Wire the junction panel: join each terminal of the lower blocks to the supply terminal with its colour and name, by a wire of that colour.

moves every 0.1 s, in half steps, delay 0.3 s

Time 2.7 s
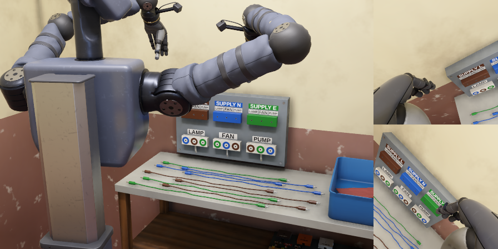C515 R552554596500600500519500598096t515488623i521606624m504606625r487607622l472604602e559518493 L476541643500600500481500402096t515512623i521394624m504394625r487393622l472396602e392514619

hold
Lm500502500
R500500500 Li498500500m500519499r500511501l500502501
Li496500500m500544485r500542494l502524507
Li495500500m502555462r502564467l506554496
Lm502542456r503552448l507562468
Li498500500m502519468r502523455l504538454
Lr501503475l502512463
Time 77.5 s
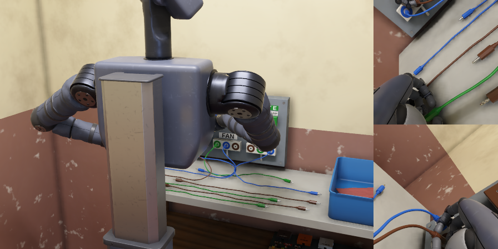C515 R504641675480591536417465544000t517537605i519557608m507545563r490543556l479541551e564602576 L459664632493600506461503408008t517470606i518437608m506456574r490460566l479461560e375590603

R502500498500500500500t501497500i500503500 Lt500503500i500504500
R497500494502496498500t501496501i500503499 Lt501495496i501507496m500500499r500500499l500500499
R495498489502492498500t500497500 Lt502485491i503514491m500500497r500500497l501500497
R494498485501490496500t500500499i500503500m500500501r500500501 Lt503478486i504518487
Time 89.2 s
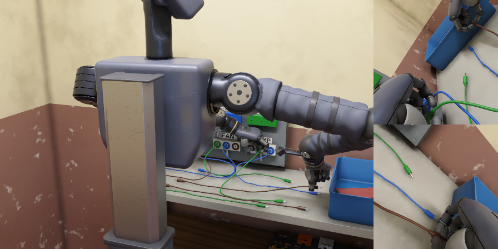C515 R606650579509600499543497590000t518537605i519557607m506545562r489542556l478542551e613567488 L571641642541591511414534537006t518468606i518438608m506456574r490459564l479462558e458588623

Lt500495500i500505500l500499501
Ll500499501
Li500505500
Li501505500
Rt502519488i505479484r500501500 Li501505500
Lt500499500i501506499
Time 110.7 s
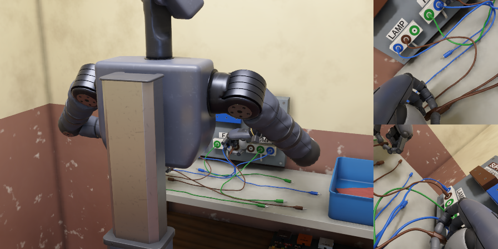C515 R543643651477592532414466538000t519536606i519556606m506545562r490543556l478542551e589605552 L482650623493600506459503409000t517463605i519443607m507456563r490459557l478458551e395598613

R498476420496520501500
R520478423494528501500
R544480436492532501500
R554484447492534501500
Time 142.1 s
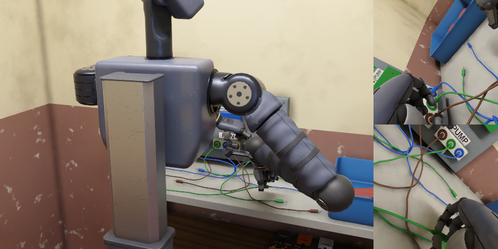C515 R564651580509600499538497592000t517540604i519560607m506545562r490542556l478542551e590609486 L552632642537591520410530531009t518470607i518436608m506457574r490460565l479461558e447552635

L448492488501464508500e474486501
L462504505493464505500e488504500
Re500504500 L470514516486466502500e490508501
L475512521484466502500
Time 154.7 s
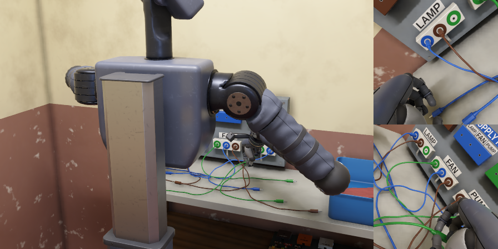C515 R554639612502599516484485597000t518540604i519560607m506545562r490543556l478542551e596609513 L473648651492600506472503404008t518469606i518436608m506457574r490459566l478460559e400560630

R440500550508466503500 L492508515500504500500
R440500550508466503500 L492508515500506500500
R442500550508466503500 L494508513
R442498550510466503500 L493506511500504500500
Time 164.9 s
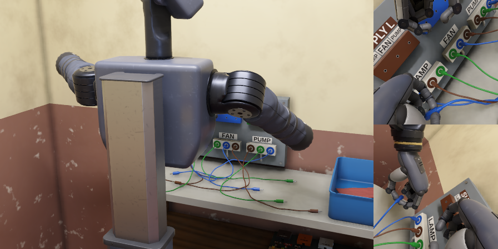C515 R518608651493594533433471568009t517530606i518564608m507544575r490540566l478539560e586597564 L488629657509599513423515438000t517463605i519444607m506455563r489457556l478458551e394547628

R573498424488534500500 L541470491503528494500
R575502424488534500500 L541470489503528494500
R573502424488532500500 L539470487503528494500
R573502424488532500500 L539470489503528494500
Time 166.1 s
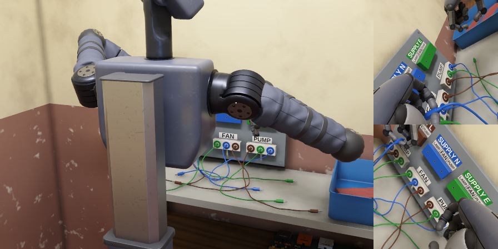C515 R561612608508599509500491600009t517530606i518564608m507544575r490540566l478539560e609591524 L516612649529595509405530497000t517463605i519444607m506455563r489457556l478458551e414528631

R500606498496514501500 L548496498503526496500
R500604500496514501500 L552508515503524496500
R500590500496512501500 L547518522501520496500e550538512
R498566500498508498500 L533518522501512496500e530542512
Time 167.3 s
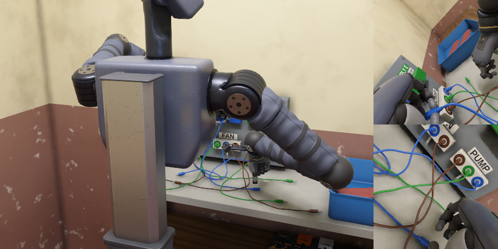C515 R561653604509600501520497598009t517530606i518564608m507544575r490540566l478539560e599606513 L535612650538593502412535531000t517463605i519444607m506455563r489457556l478458551e437532634

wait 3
R500502500 L500500502
R500514500 L505500511
R500530500500498500500 L511500523498498500500e506518503
R500540502 L514500530e507526505
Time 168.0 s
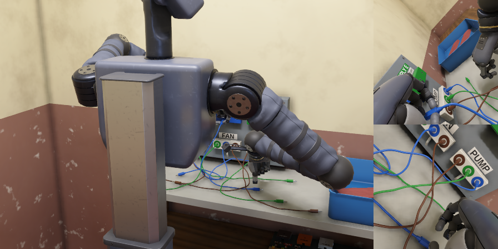C515 R561653604509600501520497598009t517530606i518564608m507544575r490540566l478539560e599606513 L535613650538593502412535531000t517463605i519444607m506455563r489457556l478458551e436532634

R500542502 L514500530500496500500t504481490i505521482e507526505
R500534502 L511500523502498498500e506514501
R500522500 L506500515504498498500e506508501
R500512500 L504500512
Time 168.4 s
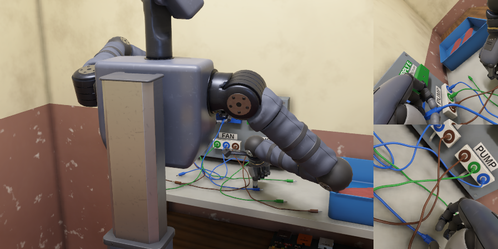C515 R562659604509600501519497598009t517530606i518564608m507544575r490540566l478539560e598607512 L537613655537593501411535530000t517463605i519444607m506455563r489457556l478458551e438536635

L501500508502498500500
L499494510506498499500
L498490512508496497500
L498488516508496497500
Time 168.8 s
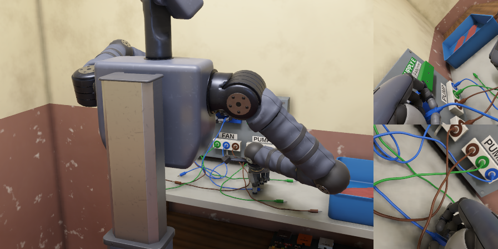C515 R561664604509600502519497598009t517530606i518564608m507544575r490540566l478539560e597609512 L539612658539592504411536530000t518464605i519444607m506455563r489457555l478458551e439538635

L498492518506496497500
L498492518
hold
Rt500500501i500500501
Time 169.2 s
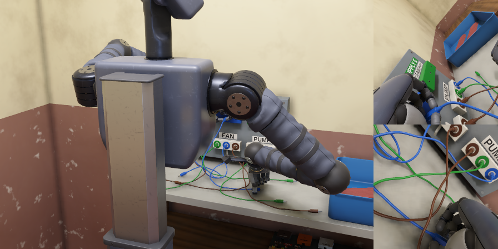C515 R561664604509600502519497598009t517530606i518564607m507544575r490540566l478539560e597609512 L539611658540591508412536530000t518464605i519444607m506455563r489457556l478458551e437537635

hold
hold
hold
Rt500504500i500496500 L499498506t502485493i504517486
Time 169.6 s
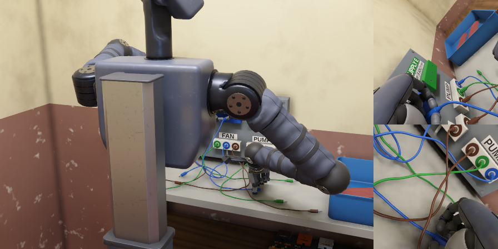C515 R561664604509600502519497598009t517530606i518563608m507544575r490540566l478539560e597609512 L539611659540591509412536530000t518464605i519444608m506455563r489457556l478458551e437537635

Rt500505500i500495500 L500500500t501495498i501507496
Lt500501500i500499500
Ri500495500 L498498500t500502500i500498500
Rt500497500i500500501 L495498495502504500500t500503500i500497500
Rt501506496i501492496m500500498r500500499l501500499 L495498489504508499500
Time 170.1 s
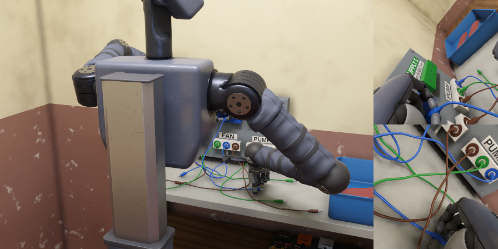C515 R561664605509600502519497598003t517534606i518560607m507544575r490540566l478539560e597609512 L539611659540591510411536530000t518464606i519443608m506455563r489457556l478459551e437538635

Rt502515491i503485491m500500497r500500497l501500497 L494498487506510501500i500498500
Rt503522486i504481486m500500497 L495500489506508501500t500499500i500497500m500501503r500502502l501501502
Rt503519488i504482487m500500497r500500497 L497500492t500499500i499498500m500502507r500501504l500501503
R500502498t503520489i504480487m500500497r500500497l500500498 L498500496500502500500t500500501m500502507r500502507l501502506
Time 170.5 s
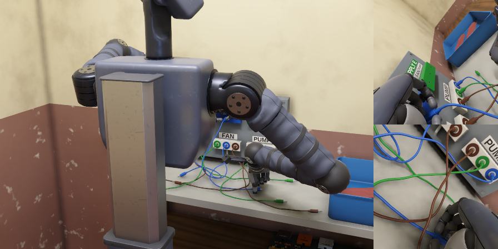C515 R561664605509600502519497598001t518535605i519557607m507544574r490540565l479539559e597609512 L538611658541591510413536533005t518468606i519440608m506455563r489457556l478459551e436537635

Rm500500497l500500498 Lm500501507l500501504
Rm500500497r500500497l500500498 Lt500501500m500500505r500500504
Ri505479485m500500497r500500497l501501498 Lm500499503r500500502l500500502
Lm500499502r500500502
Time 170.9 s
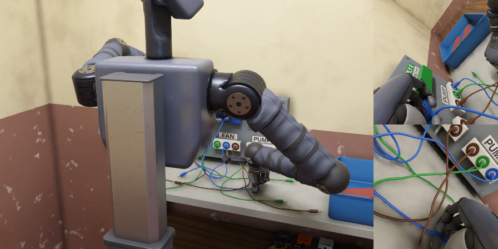C515 R561664605509600502519497598000t518537604i519557606m507544570r491540562l479540556e597609512 L537611656541591511414534537005t518467606i518438608m506457569r490458560l478460554e435536635

Rm500500497r499501498l500501498
Lr500500502l501500502
Rm500500497r499501498l500500498
R502500498 Lt500495500i501505500r500501501
R502486500m500501498r500501499l500501499
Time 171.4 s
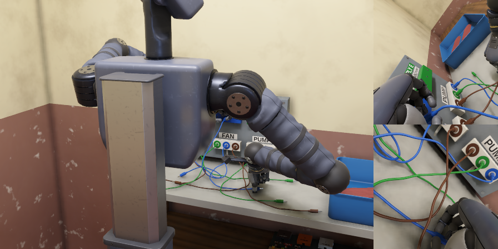C515 R561664605509600502519497598000t518537604i519557607m507544566r491540558l479540554e597609512 L537611656541591511414534537006t518468606i518438608m506457573r490459564l478461558e435536635

R502470500e513486506 Li501505500
R500452500 Li500505500
R500444500r500502499l500500499 Li500505500
R500450500 Lt500499500i501505499
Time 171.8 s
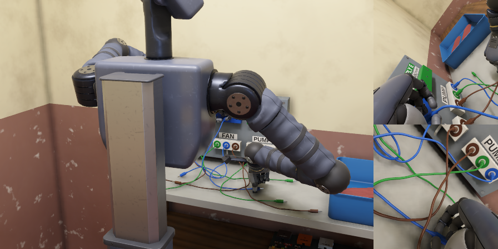C515 R561663604509600501519497598000t518537605i519557607m507544563r490541556l478541552e597609512 L537611656541591511414534537001t518465606i519441608m506456574r490460566l479461559e435536635

R500466500 L500498502t500502500i500501499
R500484500 L503500508t501491494i502510493m500500499r500500498l500500499
L504500512t502482488i504518487m500500497r500500497l500500497
R500500500 L502500516t503476484i505522483l501500497
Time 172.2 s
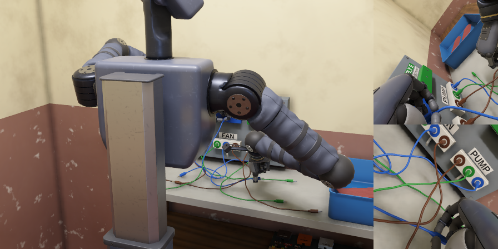C515 R562652604509600501519497598000t518537605i519557607m507545562r490543556l478542551e600605513 L537611656541591511414534537000t518463606i519446609m506456574r490460566l479461559e435536635

L501498520m500500497r500500497
L501498526m500500497r500500497l501499498
L502498530t503476483i505522483m500500497l501499498
L502500530i505522482m500500497r500500497l500500498
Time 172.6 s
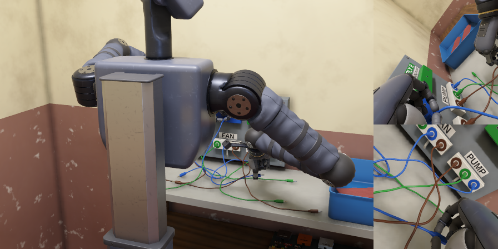C515 R562650604509600502519497598000t518537605i519557607m507545562r490543555l478542551e600605514 L538611657541591510414534537000t519464606i519447608m506456571r490460563l478461557e436537635

L502498528t502477484m500500497l500500498
L503496520i505522482m500500497r500499497l500500498
L502496514
Lm500500497r500499498l500499498
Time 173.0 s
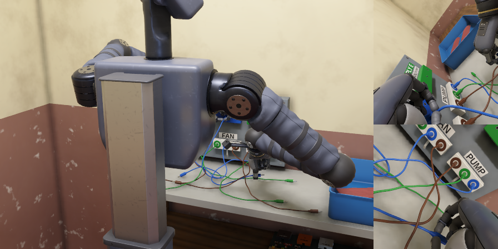C515 R562650604509600502519497598000t518537605i519557607m507545562r490543555l478542551e600605514 L538611657541591509414534538000t519462606i519447608m507456568r490460560l479460555e437538635

hold
hold
Lm500499499r500499499l500499499
hold
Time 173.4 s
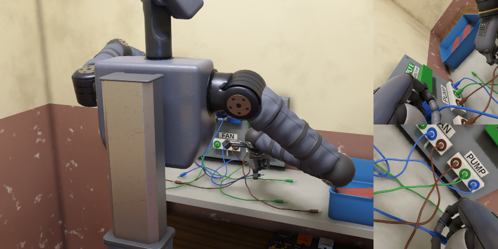C515 R562650604509600502519497598000t518537605i519557607m507545562r490543555l478542551e600605514 L538611657541591510414534538000t519462606i519447608m507456565r490459558l478460553e437537635

R501502504
R501504506 Lr500498499
hold
hold
hold
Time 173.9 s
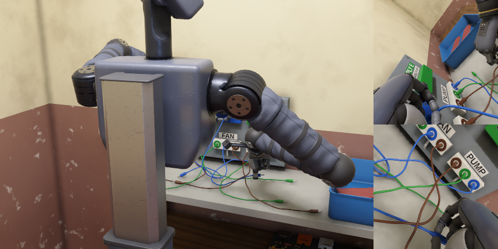C515 R562650604509600502519497598000t518537605i519557607m507545562r490543555l478542551e600605514 L538611657541591510414534538000t519462606i519448608m507455563r490458556l478458551e437537635

Rt502519489i505479483
hold
L501498510t502480486i505519484m500500501r500501501l500500501
L500500502t500491495i502508493m500501505l501502503
L500500500t499503501i499495498m500499508r500504506l501502507
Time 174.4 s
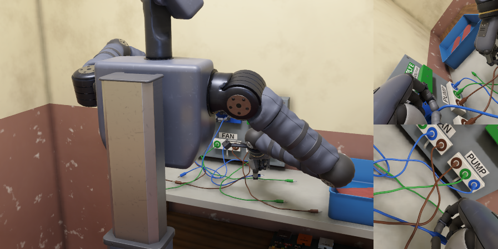C515 R562650604509600502519497598000t518537605i519557607m507545562r490543555l478542551e600605514 L538611657541591510414534538000t519462606i519448608m507455563r490456555l478458551e437537635

Lt499507501i499491500m500501509r500502509l501502507
L500498498t499508501i499490500
L497500494t499507501i499491501m500501504l500501502
Lt500502500i500497500r500500502l500500501
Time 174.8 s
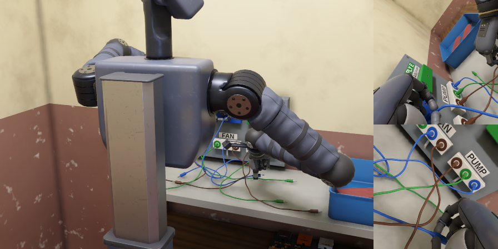C515 R562651605509600501519497598000t517537605i519557607m507545562r490543555l478542551e600605514 L538611657541591511414534537000t518462605i519445607m507455569r490459559l479460555e436537635

L498500496t500499500i500501500
hold
hold
hold
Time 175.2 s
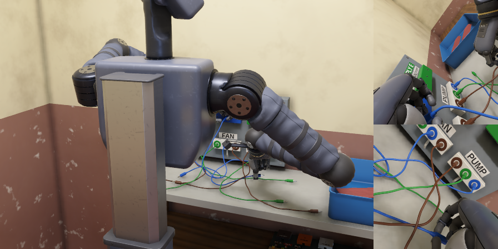C515 R562651605509600501519497598000t517537605i519557607m507545562r490543555l478542551e600605514 L538611657541591511414534537008t518469606i518436608m507457574r490460566l478461559e435537635

Rt503518490 Lt500496500i501505500
hold
Li500505500
Lt500498500i500505500
Lt500498500i500505500
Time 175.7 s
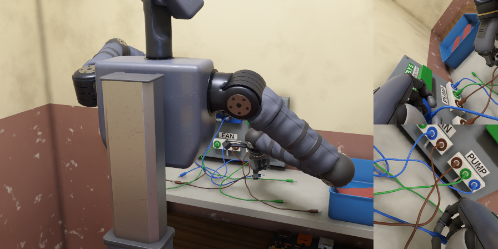C515 R562651605509600501519497598000t517537605i519557607m507545562r490543555l478542551e600605514 L537611656541591511414534537003t518467607i518440608m507457574r490460566l478461559e435537635

Lt500503500i501505500
Lt500500499i500503499
Lt501490494i502510493m500500498r500500498l500500498
Lt502482490i503515489m500500497r500500497l501500497
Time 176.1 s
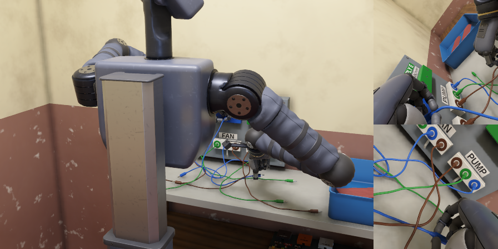C515 R562651605509600501519497598000t517537605i519557607m507545562r490543555l478542551e600605514 L537611656541591511414534537000t518464607i519445608m507457574r490460566l478461559e435537635

Li503515489m500500497
Lt502486492i502513491m500500497r500500497l501499497
Lt501491496i501509495m500500497r500500497
Lm500500497l500500498
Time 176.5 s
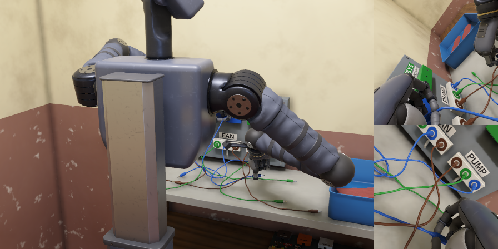C515 R562651605509600501519497598000t517537605i519557607m507545562r490543555l478542551e600605514 L537611656541591511414534537000t518462605i520449607m507456572r490460564l479461557e435537635

Lt501494498i501506497m500500497r500500497l500500498
L501498506t501493497i501507496m500500497
L502498512m500499498r499499498l500499499
L503498520t502491496i502509495r499498499
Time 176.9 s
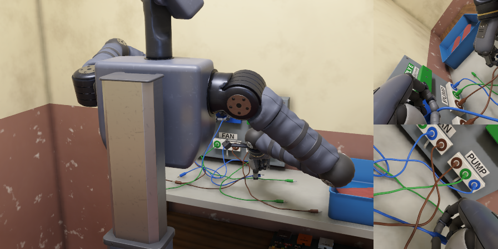C515 R562651605509600501519497598000t517537605i519557607m507545562r490543555l478542551e600605514 L537611656541591511414534537000t517462605i520449607m507456568r491460561l479460554e435537635

L503500524t501491495
L504500530t501490495i502510494m500500501r500499501l500500501
L504500534
L504500532t501489494i502511493
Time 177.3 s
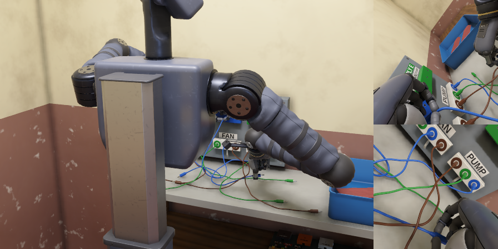C515 R562650604509600502519497598000t517537605i519557607m507545562r490543555l478542551e600605514 L537611656541591510414535538000t517462606i519448608m507456566r490459558l478459553e436537635

L502500532t501488494
L501500524i503512492
L502500514t500487493i502513491
L501500510
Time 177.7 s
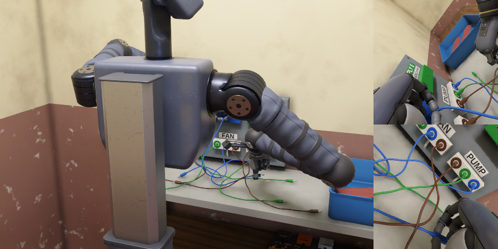C515 R562650604509600502519496598000t517537605i519557607m507545562r490543555l478542551e600605514 L538611658541591510414535538000t519462605i520448608m507456566r490458559l478459554e437538635

hold
Lt500486492i503515490r500500499
hold
Lt500484491i503516489m500500499l501500499
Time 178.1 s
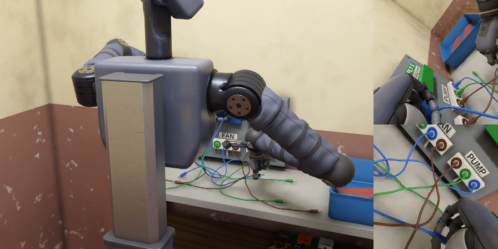C515 R562650604509600501519497598000t517537605i519557607m507545562r490543555l478542551e600605514 L538611658541591510414534537000t519462605i519448608m507456566r490458559l478459554e436537635

Rt504518491i505479482
Lt501483490i504517488l500500499
L501500508t501486492i503514490m500500501l501500500
L500500500t499495496i501503495m500501504r500500502l501501502
